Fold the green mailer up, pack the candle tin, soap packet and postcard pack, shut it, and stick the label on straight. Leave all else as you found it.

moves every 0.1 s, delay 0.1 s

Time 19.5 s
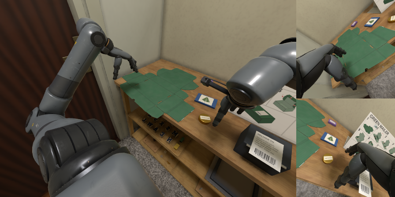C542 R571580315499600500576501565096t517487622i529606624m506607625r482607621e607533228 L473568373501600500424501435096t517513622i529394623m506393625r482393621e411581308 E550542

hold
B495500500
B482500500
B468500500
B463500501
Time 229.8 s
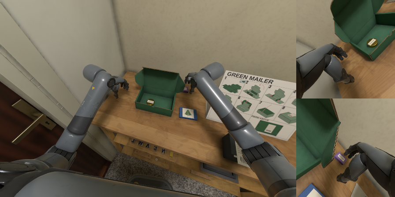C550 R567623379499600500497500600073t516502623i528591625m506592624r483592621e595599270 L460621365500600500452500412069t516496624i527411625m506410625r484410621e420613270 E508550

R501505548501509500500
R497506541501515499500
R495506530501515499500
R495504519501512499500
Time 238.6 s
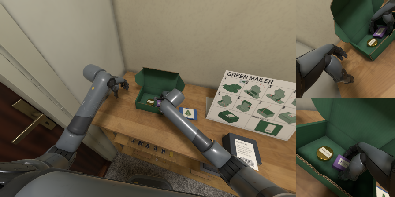C550 R525648362483599502513501599057t517510624i527583625m506584624r484583621e578614261 L460621365500600500452500412069t516496624i527411625m506410625r484410621e420613270 E508550

R500470498t500497500i500502500m500502500e505495507
R500463494r500501500
R501461489i500502500m500502500r500502500
R504468480500499498500
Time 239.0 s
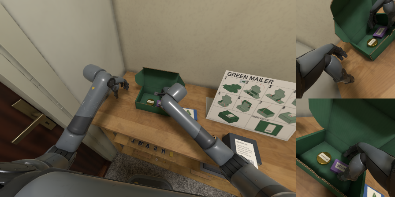C550 R524636361483599502512500599062t517508624i527585625m506586624r484586621e579612263 L460621365500600500452500412069t516496624i527411625m506410625r484410621e420613270 E508550

R508478472500498496500t500498500i500502500m500502500r500502500
R518487469499498495500
R529492471499497495500i500502500m500502500r500501500
R539495477499497495500m500501500r500501500
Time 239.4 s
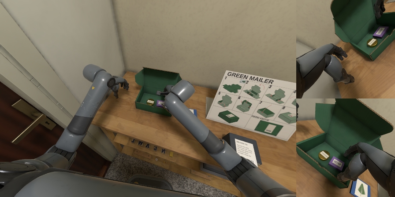C550 R529625350488599502510500599065t517506624i527587625m506588624r484588621e584612259 L460621365500600500452500412069t516496624i527411625m506410625r484410621e420613270 E508550

R546496483499497495500t500498500i500502500m500502500r500502500e530493477
R548496486499497495500m500501500
R547496486499497495500t500497500i500502500m500502500r500503500
R539497489499498495500m500502500r500502500
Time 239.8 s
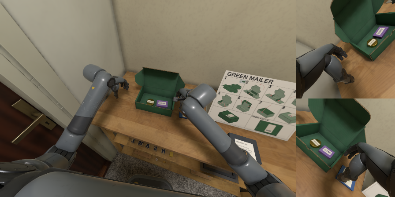C550 R547623342495600500506500600069t517504624i527589625m506590624r484589621e596610248 L460621365500600500452500412069t516496624i527411625m506410625r484410621e420613270 E508550

R529498493500500496500t500497500i500503500m500504500r500503500
R517500499t500497500i500503500r500503500
R509502503500502499500t500497500i500503500m500503500r500503500
R505503505500503499500t500496500i500504500m500503500r500504500
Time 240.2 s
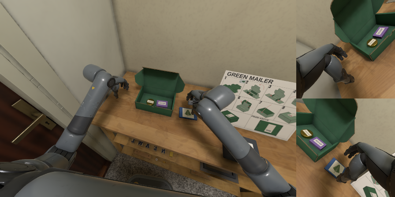C550 R560622339499600500504500600075t516501624i528592625m506593624r483593621e602608242 L460621365500600500452500412069t516496624i527411625m506410625r484410621e420613271 E508550

R503503505500504500500m500503500
R502503505500503500500t500496500i500504500m500504500r500504500
R502503505500503500500t500497500i500503500m500504500r500503500
R502503505501503500500t501496500i500504500m500505500r500504500
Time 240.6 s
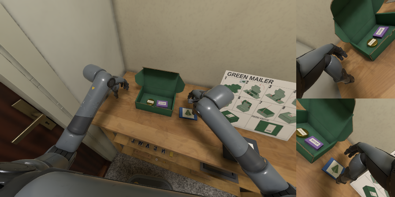C550 R562624341500600500509500600084t516496624i528597625m506597624r483597621e601608243 L460621365500600500452500412069t516496624i527411625m506410625r484410621e420613270 E508550

R502503505501503500500r500503500
R502504505500503500500t500496499i500504499m500504500r500505500
R502503505500503500500t500497499r500503500
R502503505501503500500t500496499i500504499m500504500r500504500
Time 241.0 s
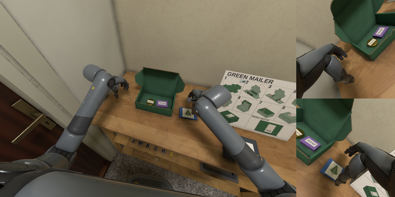C550 R563625343500600501513499599093t517492623i529602625m506602625r482602621e600609244 L460621365500600500452500412069t516496624i527411625m506410625r484410621e420613270 E508550

R502503505501503500500t500498500i500501500m500502500r500501500
R502502503t500497499i500502499m500503500r500503500
R501500502500501500500
hold
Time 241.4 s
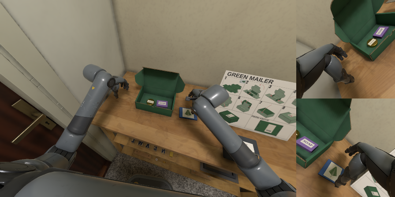C550 R564626345500600502517498598096t517489622i529604624m506606625r482605621e599609245 L460621365500600500452500412069t516496624i527411625m506410625r484410621e420613270 E508550

R500500500
hold
hold
R500506500t500501500i500503499r500499500
R500514500t500502501i500502499m500498500r500497500
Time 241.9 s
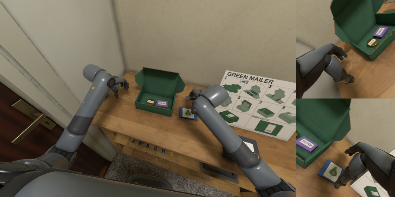C550 R564626345500600502518498598096t517487622i529602625m506607625r482607621e599609245 L460621365500600500452500412069t516496624i527411625m506410625r484410621e420613270 E508550

R501523499r500498500
R501530499t500503501i500501500m500496500r500497500
R501535499i500502500
R501533500501501499500t500503501i500500499
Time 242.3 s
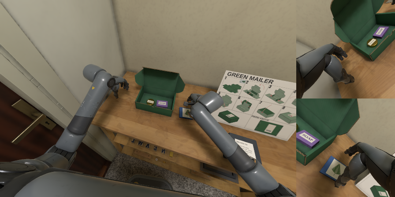C550 R564637345500600501518499598096t517490623i529602625m506604625r482603621e598610242 L460621365500600500452500412069t516496624i527411625m506410625r484410621e420613270 E508550

R501529500i500501499m500498500r500498500e498502494
R500523500500500500500t500502501i500500499m500498500
R500516500t500505501m500499500r500498500
R500510500t500501500m500499500
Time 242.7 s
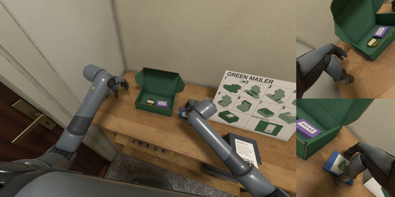C550 R565649345501600502519498598091t517492623i528597626m506601625r483601621e597612239 L460621365500600500452500412069t516496624i527411625m506410625r484410621e420613270 E508550

Rt500502500m500499500
Rt500506502i500501500m500497501
Rt500512503i500498501m500496501
hold
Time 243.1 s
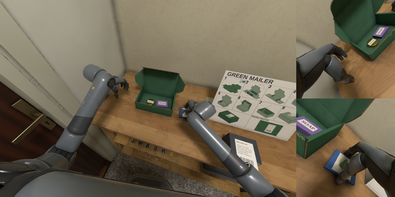C550 R565651345500600501519498598086t517496624i528596626m506599625r483601621e597612239 L460621365500600500452500412069t516496624i527411625m506410625r484410621e420613270 E508550

Rm500498500
Rt500507501i500499500r500495500
Rt500506501
Rt501509501i500496500m500498499r500496500
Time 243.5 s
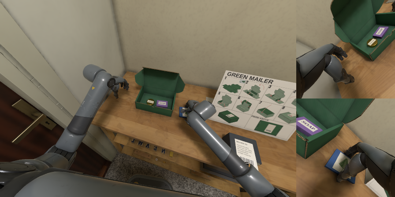C550 R565650345500600501519499598078t516501626i528595627m506597625r483598621e597612239 L460621365500600500452500412069t516496624i527411625m506410625r484410621e420613271 E508550

Rt501516501i500492501m500496500
R500500500t501517501m500496500
R500492500t501519500i500491500m500495500r500498500
R500482500t501516500i499489500
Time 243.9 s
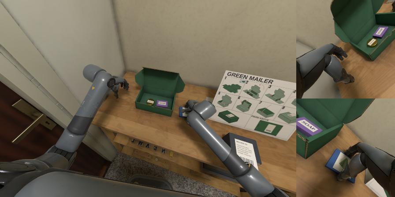C550 R565650345500600501519499598074t516504626i528594626m506595625r483595621e597612239 L460621365500600500452500412069t516496624i527411625m506410625r484410621e420613271 E508550

R500474500t501516500m500494500r500497500
R500475499t502517500i499488501m500493500
R500484500r500497500
R500494500
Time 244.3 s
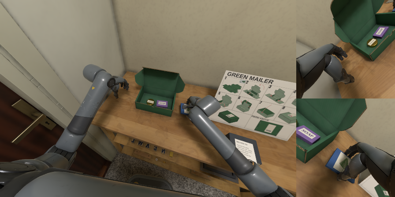C550 R565640345501600502519498598073t516504625i528593626m506594625r483594621e598611240 L460621365500600500452500412069t516496624i527411625m506410625r484410621e420613270 E508550

hold
hold
R500492500
R499484499
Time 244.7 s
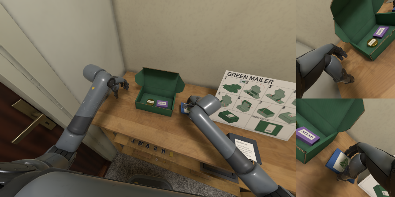C550 R565640345501600501519498598073t517504625i528593626m506594625r483593621e598611240 L460621365500600500452500412069t516496624i527411625m506410625r484410621e420613270 E508550

R498473497500498500500
R496467494500497500500
R488470491500495500500
R480478489499494500500
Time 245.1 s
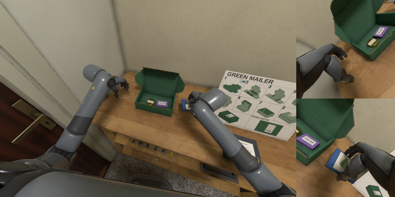C550 R563628343500600502515498599073t517504625i528593626m506594625r483593621e599610242 L460621365500600500452500412069t516496624i527411625m506410625r484410621e420613270 E508550

R469488493499496500500
R460496499t501519500r500497500e487504520
R454499507500502500500e480504527
R452500514500504501500e473504533
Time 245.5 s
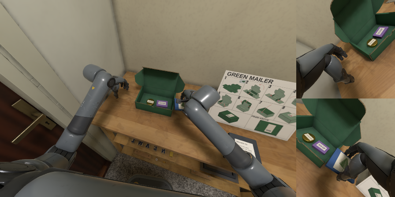C550 R549623341501600501511499599073t517504625i528593626m506594625r483592621e597610248 L460621365500600500452500412069t516496624i527411625m506410625r484410621e420613271 E508550

R453501520500504501500
R456502523500504500500
R458504526500504500500
R461507528501504501500
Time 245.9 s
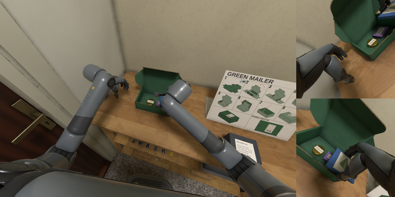C550 R530624350501600501517499598073t517504625i528593626m506594625r483592621e584611262 L460621365500600500452500412069t516496624i527411625m506410625r484410621e420613270 E508550

R468513528501503501500
R475520526
R484526520
R492530513
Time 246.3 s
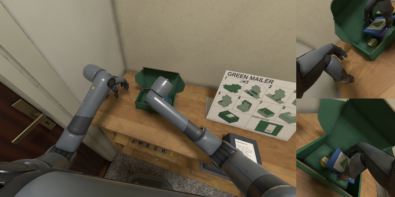C550 R517631361501600501521499598073t517504625i528593626m506594625r483592621e571608272 L460621365500600500452500412069t516496624i527411625m506410625r484410621e420613270 E508550

R498528507
R500523502e501501497
R501515500e503501498
R501508500t500514500i500491501m500495500
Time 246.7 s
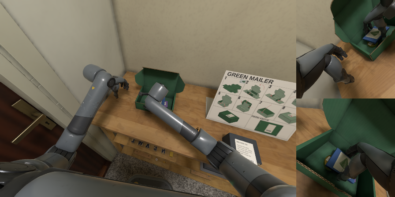C550 R515642364500600502521498598073t517504625i528593626m506594625r483592621e569609273 L460621365500600500452500412069t516496624i527411625m506410625r484410621e420613270 E508550

Rt500505500i500497500m500498500r500499500
Rt500499500i500501500m500501500r500501500 L500499500500501500500t501501500i500499500m500499500r500499500
R500496499t500501500 L501494501500504500500
R501490499i500499500m500499500r500500501 L502488503500509500500t500503500i500497500m500497500r500497500
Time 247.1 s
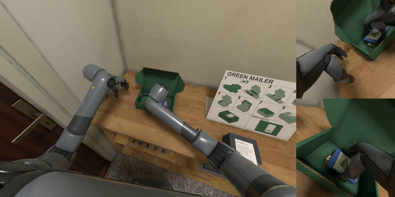C550 R515643364500600502521498598076t516502625i528594626m506595625r483592621e569609272 L460621365500600500450500413070t517497624i527410625m506410625r484410621e420613271 E508550

R501480499t500501501i500499500m500501500r500501500 L503480505500515499500
R501472497500499499500t500500501i500501500r500501500 L503472508500521499500t500504500i500496500m500496500r500497500
R505469489500496499500 L505467511500524500500r500498500
R511470481500492500500t501502500i500500501m500499500 L507464515500523500500t500502500i500498500m500497500r500497500
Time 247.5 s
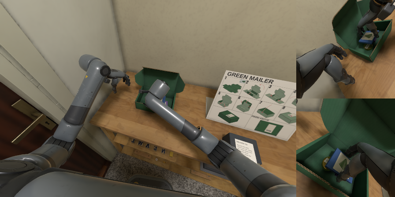C550 R516634363501600502520498598077t516502626i528595626m506596625r483594621e570608273 L462611368500600500430500428078t517500624i528406625m506406625r483406621e418609278 E508550

R520477473499486500500t500498499i500501500m500503500r500505500 L510465520500517500500r500498500
R527482468499482500500t500493498i500502499m500502500r500504500e538502477 L514466525500511499500
R533483468499480500500t500494499i500503499m500501500e543498473 L518469530501507498500
R537482472499479499500t500502501i500499500m500496500r500499500 L520474532501505497500
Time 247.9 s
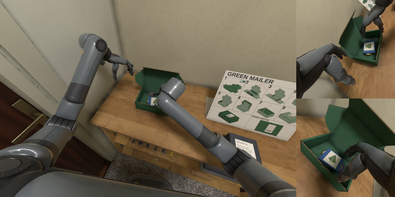C550 R524624351500600502498498600082t516499625i528597625m506597625r483597621e581609267 L467596378501600500416500446081t517502624i528405625m506404625r483404621e420597294 E508550

R541480477499479499500t500498500i500501500m500501500 L523482531502508492500
R542478481499479500500t500505501i500497501m500499500 L526490528504512488500
R542476487499482500500t500496498i500500499r500499500 L527496524505515486500
R543474493499486500500t500499498i500498499 L526500520505516485500
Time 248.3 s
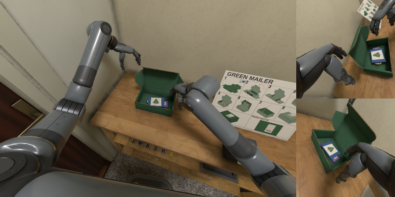C550 R542615342500600501467499594080t517500625i528596626m506596625r483596621e599606255 L477590391514599502409513460081t517502624i528405625m506404625r483404621e428587305 E508550

R540473502499491500500t500497499i500503499 L521502515503513488500
R535472510500495500500t500509501i500496501m500497500 L513502510502508492500
R525471520500498500500t500501500i500499500m500500499 L506501505501504496500
R517470528500499500500m500501500
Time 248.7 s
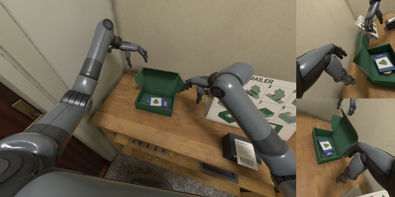C550 R558603344500600500455499590077t517501625i528595625m506594625r483596621e608599253 L486590396529596502407529477081t517502624i528405625m506404625r483404621e435582310 E508550

R508471535501498501500t500496499m500502500
R501475538503495502500
R495483538506491505500
R492491536509487508500
